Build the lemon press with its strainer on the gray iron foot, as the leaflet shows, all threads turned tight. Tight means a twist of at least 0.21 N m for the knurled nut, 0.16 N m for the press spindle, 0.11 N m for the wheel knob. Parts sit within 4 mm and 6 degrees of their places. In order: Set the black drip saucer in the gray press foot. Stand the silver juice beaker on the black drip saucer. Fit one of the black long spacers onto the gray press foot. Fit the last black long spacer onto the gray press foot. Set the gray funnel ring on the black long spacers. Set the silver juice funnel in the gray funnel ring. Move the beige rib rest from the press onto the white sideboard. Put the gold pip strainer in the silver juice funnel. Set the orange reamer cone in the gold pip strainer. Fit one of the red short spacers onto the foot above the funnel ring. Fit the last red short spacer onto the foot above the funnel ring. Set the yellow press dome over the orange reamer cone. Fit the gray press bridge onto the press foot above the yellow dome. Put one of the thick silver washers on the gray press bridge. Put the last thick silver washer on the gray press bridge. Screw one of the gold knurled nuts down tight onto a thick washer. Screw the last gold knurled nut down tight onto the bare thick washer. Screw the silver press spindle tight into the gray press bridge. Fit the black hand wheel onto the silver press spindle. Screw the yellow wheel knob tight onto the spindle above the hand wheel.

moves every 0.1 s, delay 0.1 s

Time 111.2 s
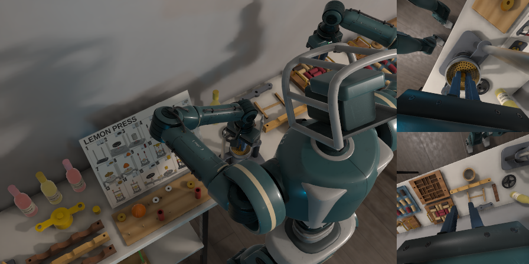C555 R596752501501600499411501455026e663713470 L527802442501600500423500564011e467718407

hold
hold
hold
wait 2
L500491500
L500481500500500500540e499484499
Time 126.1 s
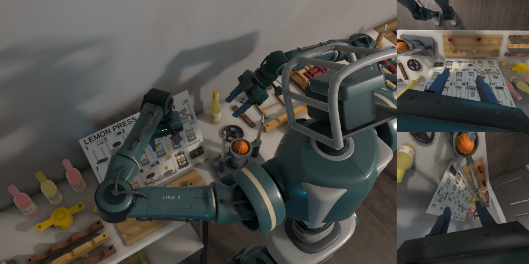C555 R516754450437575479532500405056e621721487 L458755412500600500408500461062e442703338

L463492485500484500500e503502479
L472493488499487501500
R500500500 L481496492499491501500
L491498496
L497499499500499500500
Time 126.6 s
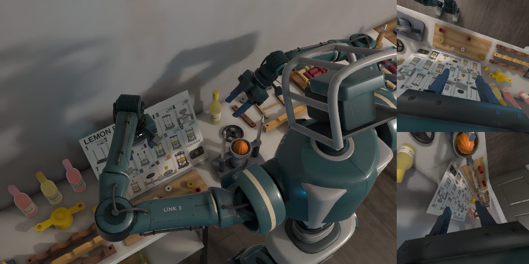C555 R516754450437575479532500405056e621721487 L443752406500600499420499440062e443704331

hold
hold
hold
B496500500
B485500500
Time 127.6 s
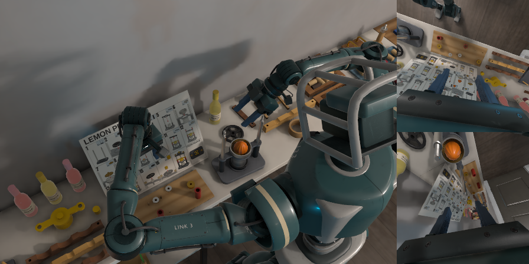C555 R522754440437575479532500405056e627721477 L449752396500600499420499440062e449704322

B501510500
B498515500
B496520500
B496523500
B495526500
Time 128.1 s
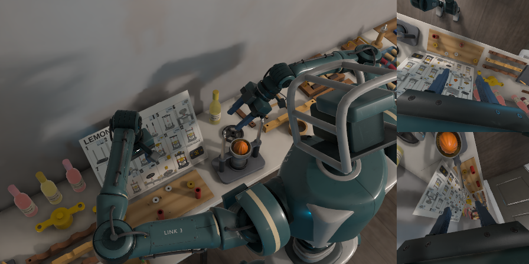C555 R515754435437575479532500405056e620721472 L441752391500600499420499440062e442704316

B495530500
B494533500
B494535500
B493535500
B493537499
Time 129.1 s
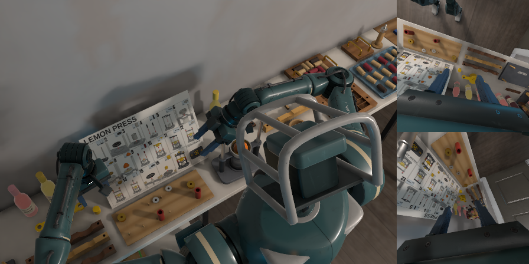C555 R486754410437575479532500405056e591721446 L413752366500600499420499440062e413704291

B494529500
B495525500
B496521500
B497518500
B498514500
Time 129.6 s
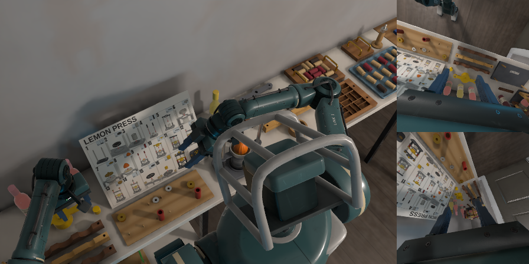C555 R477754401437575479532500405056e583721438 L403752357500600499420499440062e404704283

B499509500
hold
hold
R498508498
R493517495
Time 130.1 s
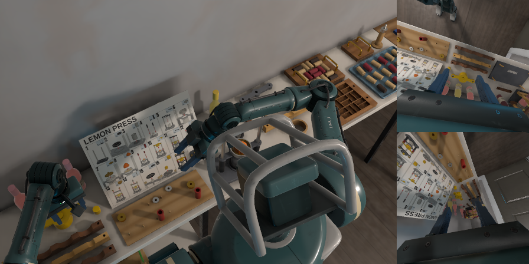C555 R474756399437575479532500405056e579722435 L401752355500600499420499440062e401704280

R487529492
R483538491
R482545489
R481546488
R481547487
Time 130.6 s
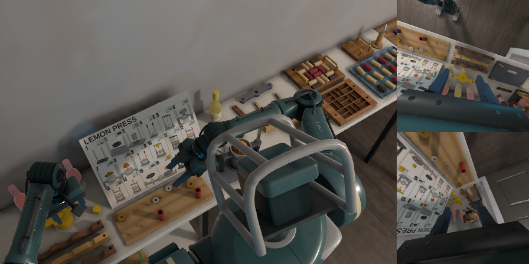C555 R465777393438575479532500405056e569734434 L401752355500600499420499440062e401704280

R481546488e479525492
R481547488e479525490
R481547488e479527487
R482545488e480526486
R484539490
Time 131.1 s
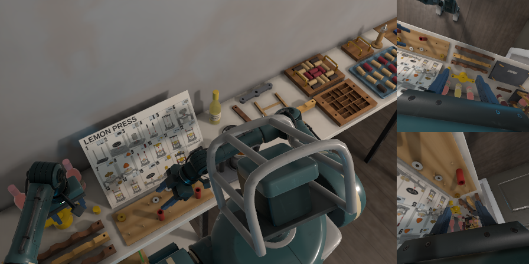C555 R455802386437575479532500405056e557748427 L401752355500600499420499440062e401704280

R488529493
R492519495
R496510498
hold
hold
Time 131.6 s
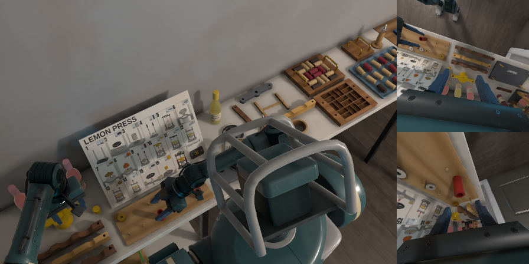C555 R451812383437575479532500405056e553754423 L401752355500600499420499440062e401704280

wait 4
R501505501500500500488
R502511501
R502515501
R501516500
R500518500
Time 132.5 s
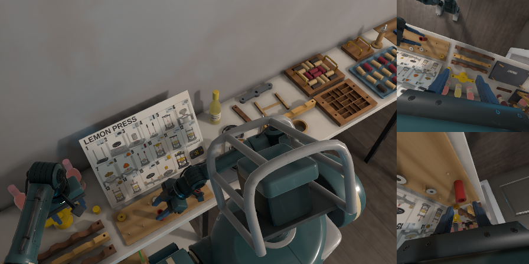C555 R452817384437575479532500405044e554757422 L401752355500600499420499440062e401704280

R500518500
R500515500
R500512499
R500506500
R500502500
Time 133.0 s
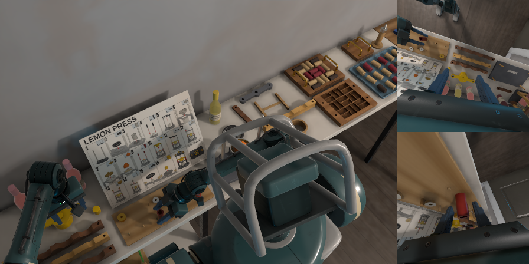C555 R452824384437575479532500405044e553760420 L401752355500600499420499440062e401704280

hold
R500500500500500500468
hold
hold
hold
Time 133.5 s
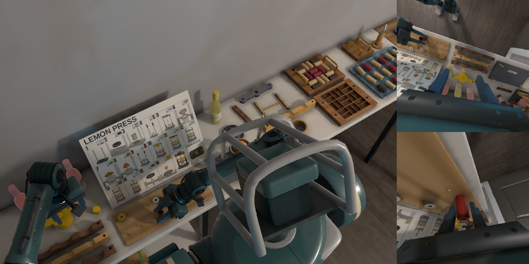C555 R452825384437575479532500405024e553760420 L401752355500600499420499440062e401704280

hold
hold
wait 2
R500492500
R502482501
R509473503
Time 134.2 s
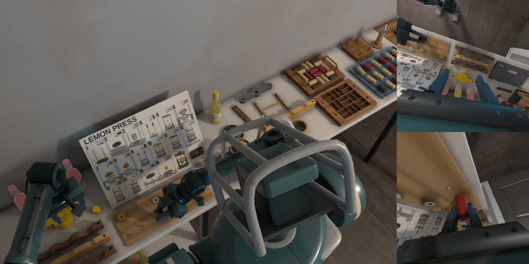C555 R452822384437575479532500405023e554759420 L401752355500600499420499440062e401704280

R517468505e518482515
R527465507e526478517
R534464509
R536464510
R536464510
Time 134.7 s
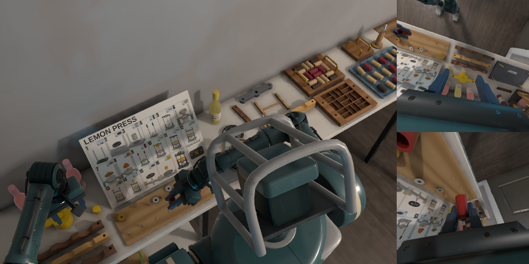C555 R467802388437575479532500405023e569747429 L401752355500600499420499440062e401704280

R536464510
R536464510
R536465512
R537466514
R537467518
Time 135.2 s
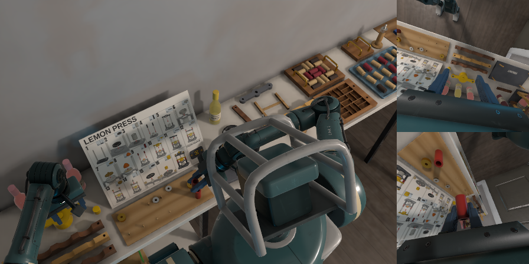C555 R487783395437575479532500405023e592733432 L401752355500600499420499440062e401704280

R537470522
R536473525
R536476528
R535479532
R534481535
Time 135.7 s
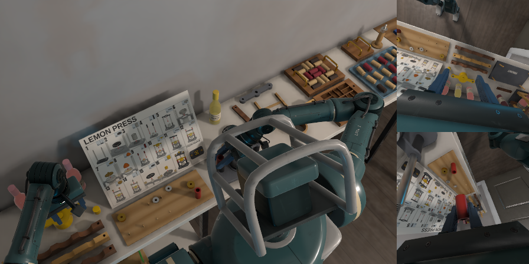C555 R505769408437575479532500405023e612724425 L401752355500600499420499440062e401704280

R533482537
R534483537
R534484537
R533484537
R532484536
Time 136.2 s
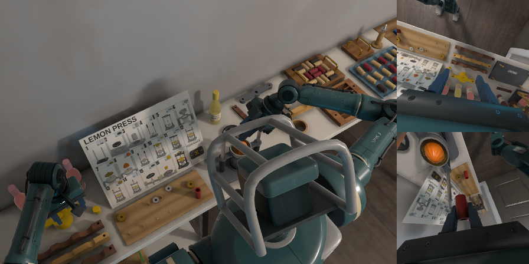C555 R523760428437575478532499405023e627719414 L401752355500600499420499440062e401704280

R533484536
R531485534
R528487531
R519497522
R510507511
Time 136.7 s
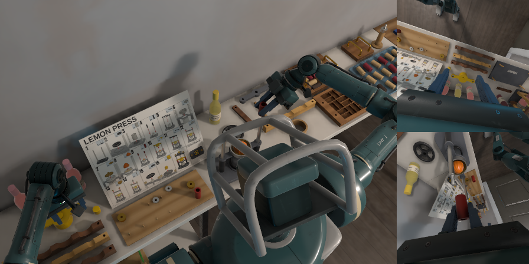C555 R539752447437574478532499405023e631718410 L401752355500600499420499440062e401704280

R503508504
R501503501
hold
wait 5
R500503501
R500506501
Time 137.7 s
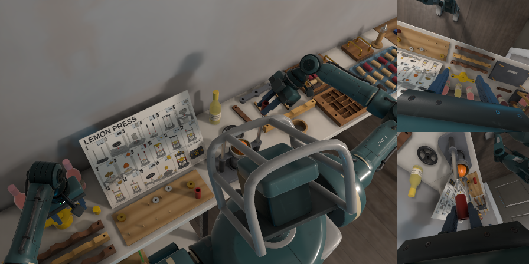C555 R541754448437575478532499405023e631718410 L401752355500600499420499440062e401704280

R500508501
R500509501
R500513501
R500517500
R500517500
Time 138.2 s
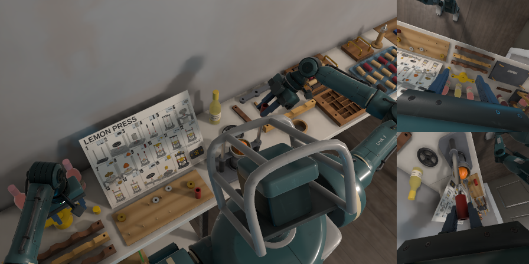C555 R541760449437575478532499405023e631719410 L401752355500600499420499440062e401704280

R500514500
R500512500
R500510500
hold
R500502500
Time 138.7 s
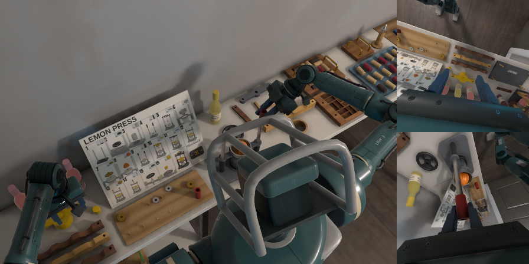C555 R541767449437575478532499405023e631720410 L401752355500600499420499440062e401704280

hold
hold
R500507500
R500516500
R500524500
R500531500
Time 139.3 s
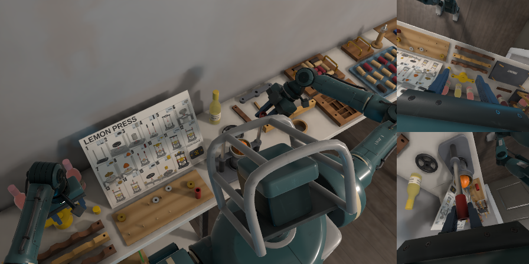C555 R541771449437575478532499405023e630721411 L401752355500600499420499440062e401704280

R500534500
R500534500
R500533500
R500533500
R501528500
